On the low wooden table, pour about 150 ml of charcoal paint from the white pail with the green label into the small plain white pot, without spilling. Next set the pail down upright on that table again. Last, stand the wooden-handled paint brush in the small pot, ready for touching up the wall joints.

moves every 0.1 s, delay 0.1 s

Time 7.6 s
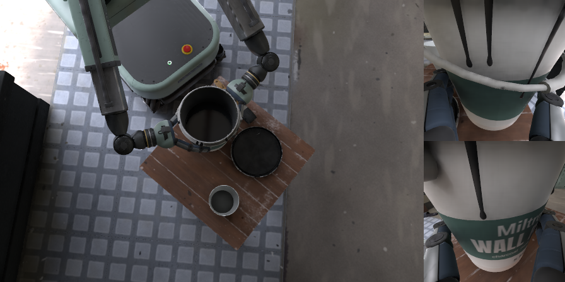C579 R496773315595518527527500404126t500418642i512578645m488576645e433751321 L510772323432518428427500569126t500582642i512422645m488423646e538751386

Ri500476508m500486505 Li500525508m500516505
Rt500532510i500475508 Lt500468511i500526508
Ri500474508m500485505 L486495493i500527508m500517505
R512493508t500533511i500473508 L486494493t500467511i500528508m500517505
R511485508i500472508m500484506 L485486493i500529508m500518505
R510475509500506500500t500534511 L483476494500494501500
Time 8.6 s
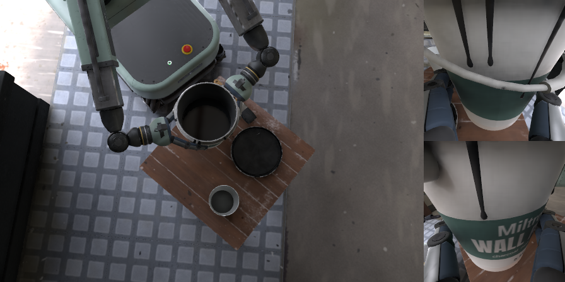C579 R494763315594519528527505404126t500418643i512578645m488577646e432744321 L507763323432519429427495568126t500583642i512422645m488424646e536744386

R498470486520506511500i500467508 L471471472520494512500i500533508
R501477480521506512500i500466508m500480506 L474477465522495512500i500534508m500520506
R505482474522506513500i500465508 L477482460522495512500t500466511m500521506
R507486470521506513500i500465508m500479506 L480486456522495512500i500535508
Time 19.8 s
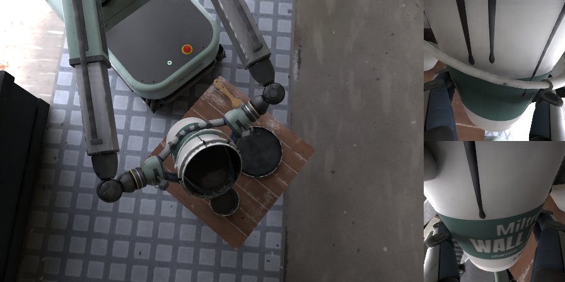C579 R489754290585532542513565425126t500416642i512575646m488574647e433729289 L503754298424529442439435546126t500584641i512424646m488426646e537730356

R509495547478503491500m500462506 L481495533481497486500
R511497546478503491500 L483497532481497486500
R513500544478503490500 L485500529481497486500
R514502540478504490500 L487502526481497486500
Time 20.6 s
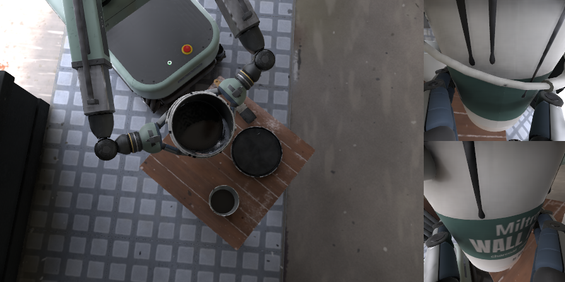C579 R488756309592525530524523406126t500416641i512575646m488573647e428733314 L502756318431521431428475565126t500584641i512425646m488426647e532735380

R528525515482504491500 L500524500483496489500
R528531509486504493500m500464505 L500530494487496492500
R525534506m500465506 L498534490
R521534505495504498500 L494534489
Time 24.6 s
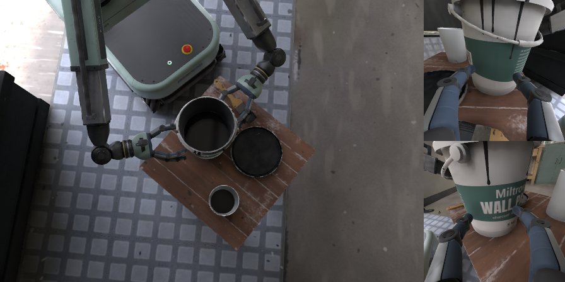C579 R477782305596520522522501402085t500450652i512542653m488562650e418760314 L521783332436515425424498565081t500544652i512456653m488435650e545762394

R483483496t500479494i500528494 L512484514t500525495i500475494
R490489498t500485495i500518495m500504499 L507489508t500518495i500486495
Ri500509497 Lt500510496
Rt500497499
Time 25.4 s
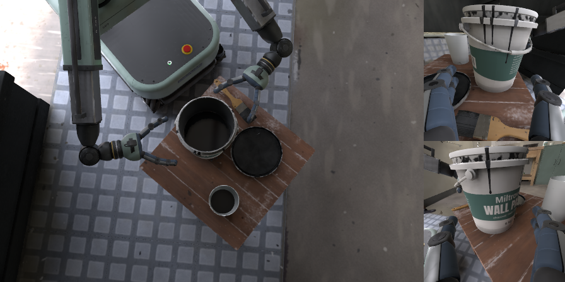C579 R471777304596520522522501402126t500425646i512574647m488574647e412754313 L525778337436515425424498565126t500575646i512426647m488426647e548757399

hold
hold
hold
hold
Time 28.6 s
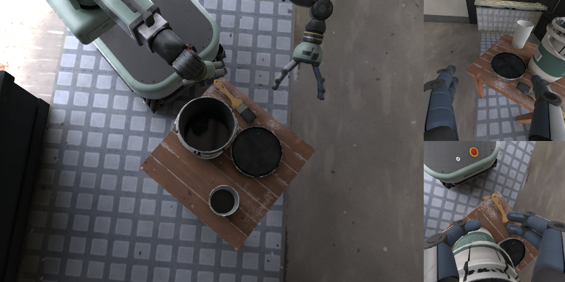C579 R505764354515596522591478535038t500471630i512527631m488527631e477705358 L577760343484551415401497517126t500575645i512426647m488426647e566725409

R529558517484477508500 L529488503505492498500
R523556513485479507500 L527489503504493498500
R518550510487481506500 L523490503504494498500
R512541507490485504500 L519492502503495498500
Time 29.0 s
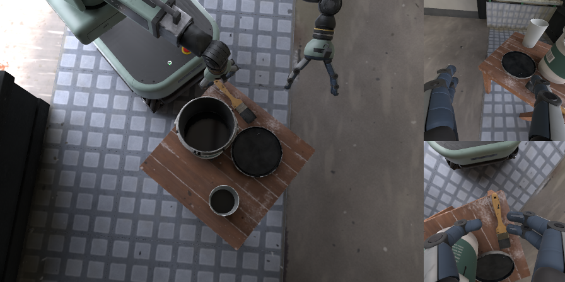C579 R512780359504600509582492556038t500472630i512527631m488527631e488715365 L585757344491555417400499510126t500575645i512426647m488426647e569721409

R508531505492489503500 L514494501502496499500
R504519502495493502500
L504497500501499499500
hold
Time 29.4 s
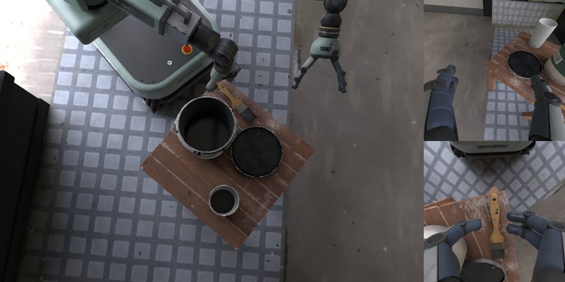C579 R515790360500600500575500566038t500472630i512527631m488527631e493724371 L590756345495557418400499506126t500575645i512426647m488426647e572718409

L500499500
L500499500500500500500
hold
R500502501
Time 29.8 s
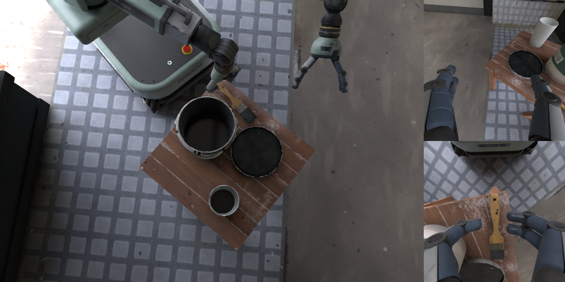C579 R515791360500600500574500567038t500472630i512527631m488527631e493725371 L590756345496557418400500506126t500575645i512426647m488426647e572718408

R500508501
R500516502
R500523502
R500525501
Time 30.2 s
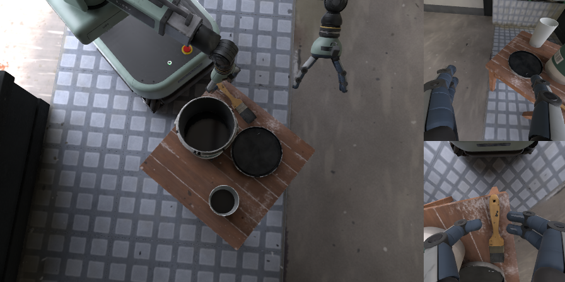C579 R515795360500600500574500567038t500472630i512527631m488527631e494728372 L590755345495557418400500505126t500575645i512426647m488426647e572718408

R500524501
R500519500
R500514500
R500509500
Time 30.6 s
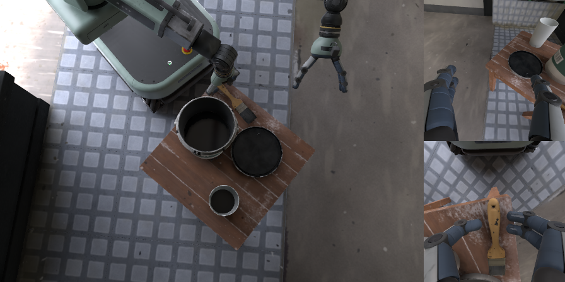C579 R515801361500600500574500567038t500472630i512527631m488527631e494733372 L590755345495557418400500505126t500575645i512426647m488426647e572718408

hold
hold
hold
hold
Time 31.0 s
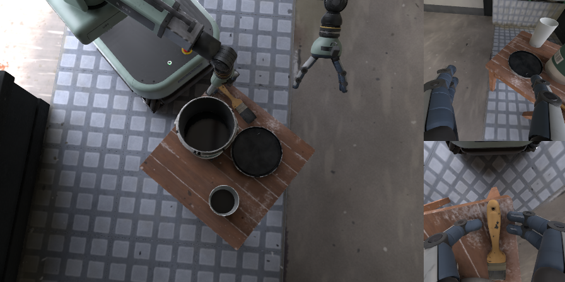C579 R515803361500600500574500567038t500472630i512527631m488527631e494735372 L590755345495557418400500505126t500575645i512426647m488426647e572718408

R500500500
R500501500
R500503500
hold
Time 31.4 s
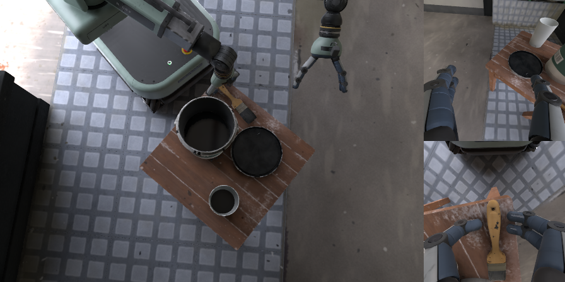C579 R515803361500600500574500567038t500472630i512527631m488527631e494735372 L590755345495557418400500505126t500575645i512426647m488426647e572718408

R500502500t500505500i500495500m500495500
hold
R500502500i500495500m500495500
Rt500503500i500495500m500495500
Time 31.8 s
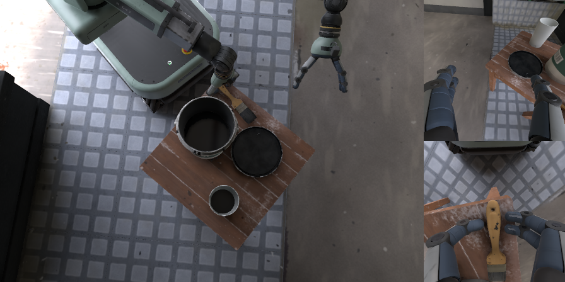C579 R515804361500600500574500567030t500476630i512523630m488523630e494735372 L590755345495557418400500506126t500575645i512426647m488426647e572718408

R500503500i500495500m500495500
Rt500502500i500495500m500495500
R499504500t500503500i500495500m500496500
Rt500503501i500496501m500496501
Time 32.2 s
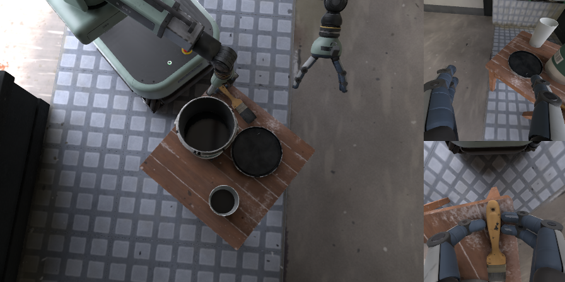C579 R515804361500600500574500567022t500478629i512517630m488517630e494735372 L590755345495557418400500505126t500575645i512426647m488426647e572718408

Rt500504501i500496501m500496501
Rt500504501i500496501m500496501
Rt500499500i500500501m500496500
R500504500t500501499i500499499m500499499
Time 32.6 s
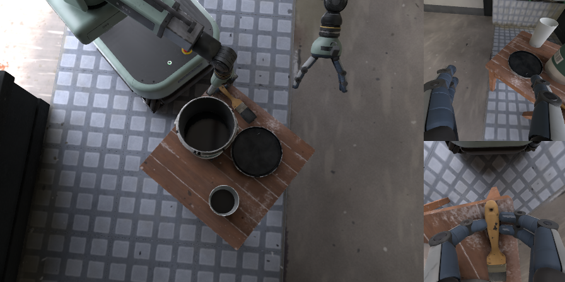C579 R515804361500600500574500567016t500481629i512514630m488514630e494735372 L590755345495557418400500505126t500575645i512426647m488426647e572718408

Rt500506497i500495498m500496498
Rt500511495i500492497m500493497
Rt500511495i500492497m500492497
Rt500511495i500491496m500491496
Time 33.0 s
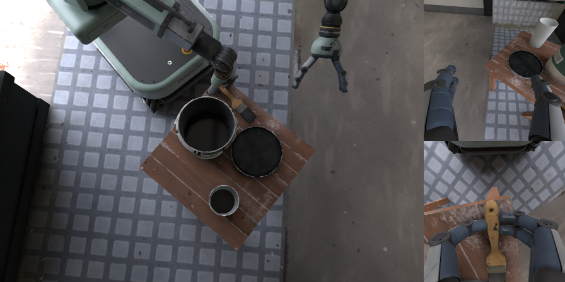C579 R515804361500600500574500567014t500482628i512514629m488513629e494736372 L590755345495557418400500505126t500575645i512426647m488426647e572718408

Rm500491497
hold
hold
R500498500
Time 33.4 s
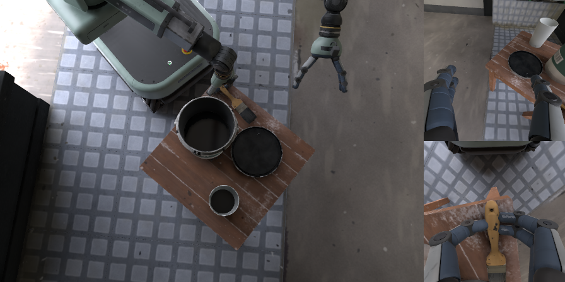C579 R515804361500600500574500567013t500482628i512513629m488513629e494736372 L590755345495557418400500505126t500575645i512426647m488426647e572718408

R499495500
R499491500
R499487500
R500481499
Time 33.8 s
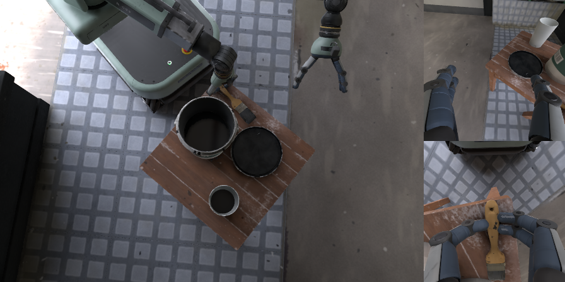C579 R515802361500600500574500567012t500483629i512512629m488512630e494734372 L590755345495557418400500506126t500575645i512426647m488426647e572718408

R500477499
R500477500
R500478500 L499500500
R500482500
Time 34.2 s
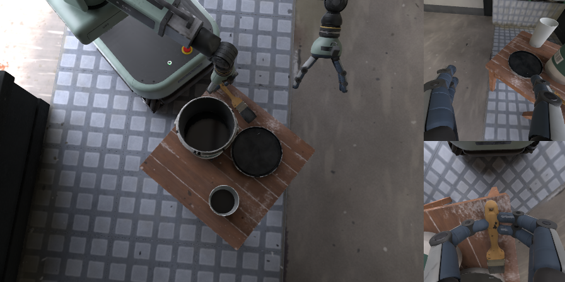C579 R515796360500600500574500567012t500483629i512512629m488512630e494730372 L590755345495557418400500505126t500575645i512426647m488426647e572718408

R500486500
R500491500
hold
L500499500
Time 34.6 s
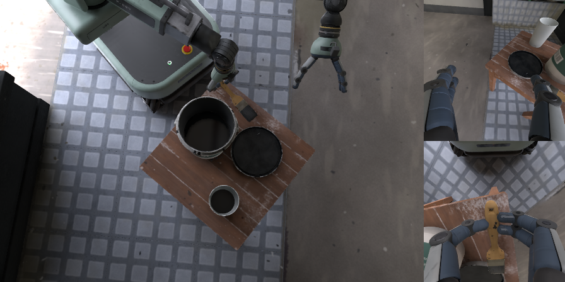C579 R515792361500600500574500567012t500483629i512512629m488512630e494726372 L590756345495557418400500506126t500575645i512426647m488426647e572718408

hold
Rt500511494i500493498m500492495
hold
R504493499500501500500
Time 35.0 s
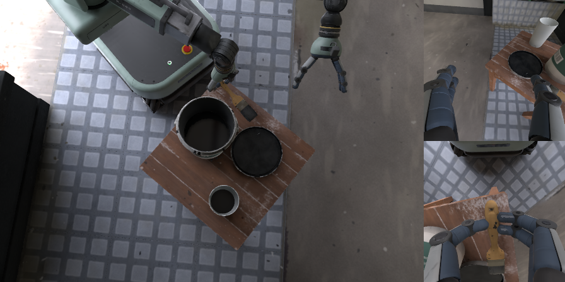C579 R515792361500600500574500567012t500483629i512512630m488512630e494726372 L590756345495557418400500506126t500575645i512426647m488426647e572718408

R510483497500503499500
R518468494500506499500
R525454489500510499500
R528443484500516500500
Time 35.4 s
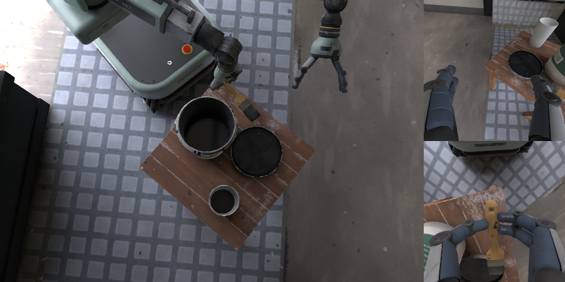C579 R520784359500600500578500563012t500483629i512512630m488512630e497720370 L590756345495557418400500505126t500575645i512426647m488426647e572718408

R530434478500522500500
R529429473501527501500
R527427468501531501500
R524429464503534501500
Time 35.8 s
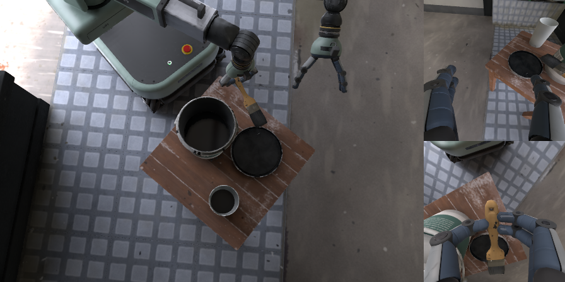C579 R529763352500600501592500540012t500483629i512512630m488512630e507703363 L590756345495557418400500506126t500575645i512426647m488426647e572718408

R520432461506536501500
R517436458509537501500
R514441457512537500500
R511447456514536499500
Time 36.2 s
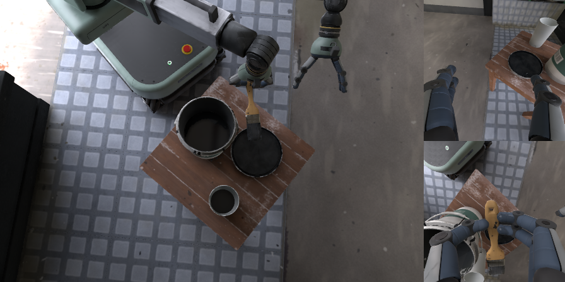C579 R535744341500600508600500506012t500483629i512512630m488512630e513689352 L590756345495557418400500505126t500575645i512426647m488426647e572718408

R508453456516535498500
R505458455517535496500
R502462454518534494500
R500466453518534492500
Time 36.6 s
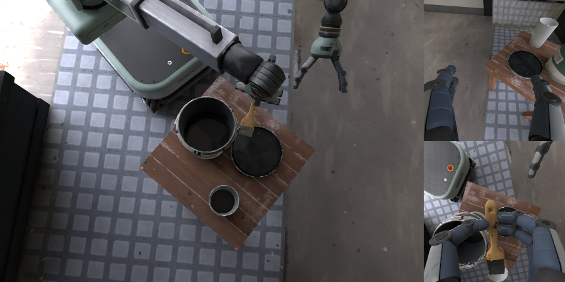C579 R539728325511596526593500462012t500483629i512512630m488512630e514675326 L590756345495557418400500506126t500575645i512426647m488426647e572718408

R498470453517533490500
R496474452516533488500
R494478452516533486500
R492482451515532483500
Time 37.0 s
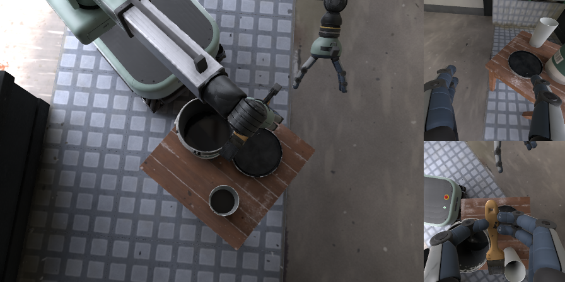C579 R539719311533588535573500431012t500483629i512512630m488512630e503672307 L590756345495557418400500506126t500575645i512426647m488426647e572718408

R491486450514532482500
R489489449513531480500
R487493448511531479500
R485497447509531478500
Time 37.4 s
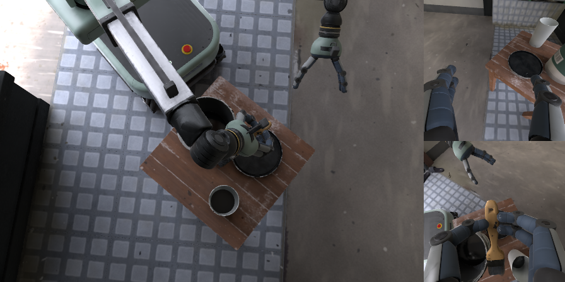C579 R537715296558575533549501413012t500483629i512512630m488512630e491674298 L590756345495557418400500506126t500575645i512426647m488426647e572718408

R484501446508531477500
R482506443506531476500
R480512440504530475500
R479516439502528476500
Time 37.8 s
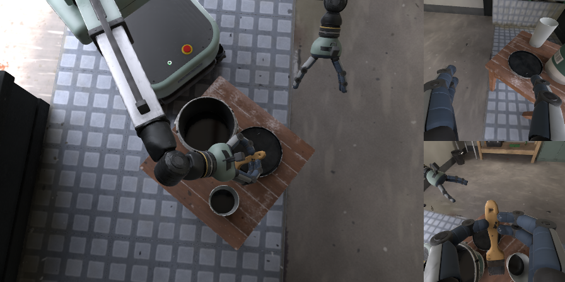C579 R533716276585551512513501401012t500483629i512512630m488512630e470688291 L590756345495557418400500506126t500575645i512426647m488426647e572718408

R480519442500525479500
R483519450499519484500
R487517460499513490500
R491512472499508494500
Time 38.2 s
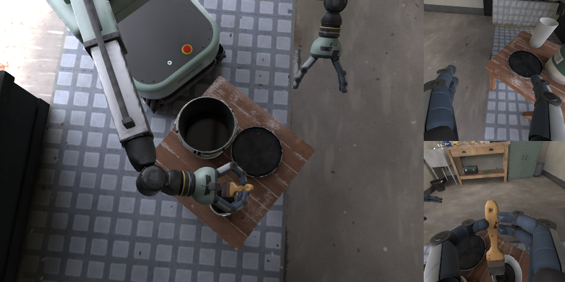C579 R528722258594533491490502400012t500483629i512512630m488512630e461702287 L590756345495557418400500505126t500575645i512426647m488426647e572718408

hold
hold
hold
R500499500
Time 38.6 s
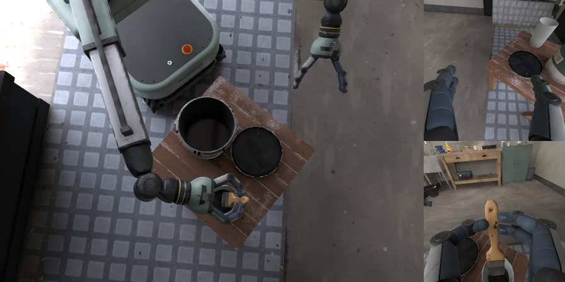C579 R526723254594531488487502401012t500483629i512512630m488512630e460705285 L590756345495557418400500506126t500575645i512426647m488426647e572718408

hold
R500501500
R500508501
R499519501500500501500
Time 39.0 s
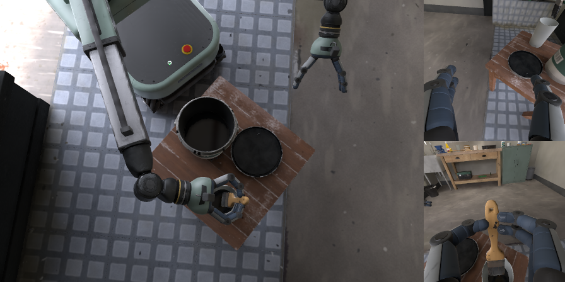C579 R526724254594531488487501401012t500483629i512512630m488512630e460705285 L590756345495557418400500506126t500575645i512426647m488426647e572718408

R499533501
R499544500
R499550500500500502500
R499553500500500503500
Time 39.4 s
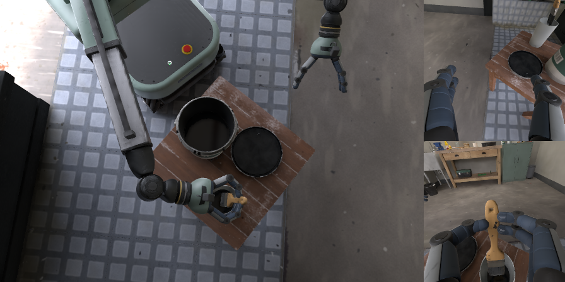C579 R526736254594532488487501401012t500483629i512512630m488512630e460716285 L590756345495557418400500505126t500575645i512426647m488426647e572718408

R501554500501500505500
R503553500501500507500
R505547500501500508500
R505539500501500509500
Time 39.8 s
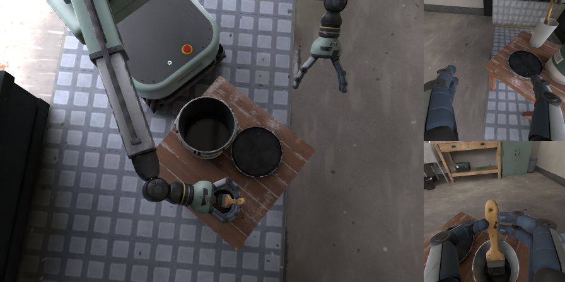C579 R527752254592536488487501401012t500483629i512512630m488512630e461725284 L590756345495557418400500505126t500575645i512426647m488426647e572718408

R505529500501500508500
R504521500501500506500
R502514499501500504500
R501509499500500503500
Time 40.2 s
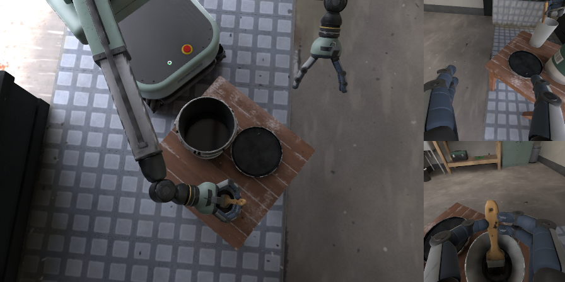C579 R528762254589544489487501401012t500483629i512512630m488512630e464731284 L590756345495557418400500506126t500575645i512426647m488426647e572718408

hold
hold
hold
hold
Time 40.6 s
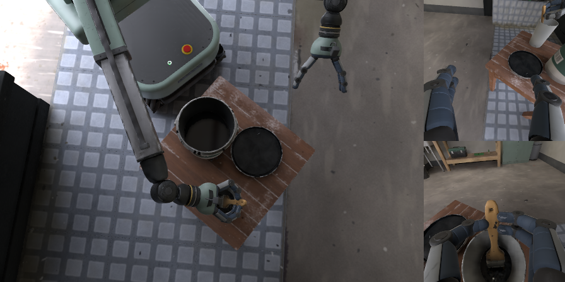C579 R528764254588545489487501401012t500483629i512512630m488512630e465732283 L590756345495557418400500505126t500575645i512426647m488426647e572718408

Rt500506496i500496498m500495497
Rt500501500i500499500m500499500
Rt500498500i500502500m500502500
Rt500496500i500504500m500504500
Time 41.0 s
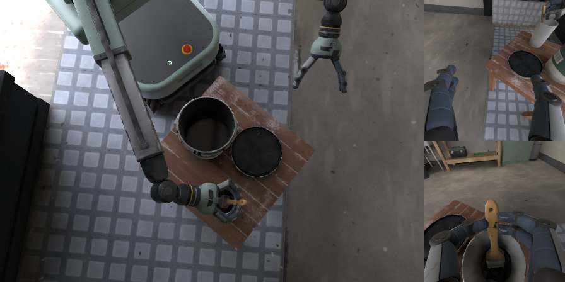C579 R528764254588546489487501401013t500482630i512512630m488512630e465732283 L590756345495557418400500505126t500575645i512426647m488426647e572718408

Rt500491500i500511500m500511500
Rt500489501i500514500m500514500
Rt500492501
Ri500506500
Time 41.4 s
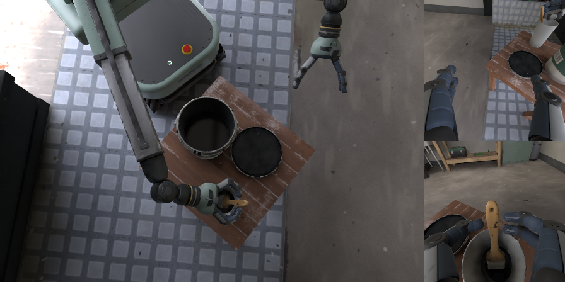C579 R528764254588546489487501401036t500472630i512525630m488525630e465732283 L590756345495557418400500505126t500575645i512426647m488426647e572718408

Rt500499500
Rt500500499
hold
hold
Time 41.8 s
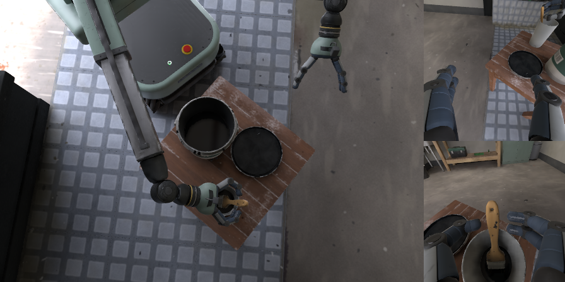C579 R528764254588546489487501401040t500471630i512527630m488527630e465732283 L590756345495557418400500505126t500575645i512426647m488426647e572718408

R498496501t500495503i500510508m500510508
R492491502t500489511i500520516m500520516
R483482503t500472516i500525514m500525514
R473473504t500476512i500517507
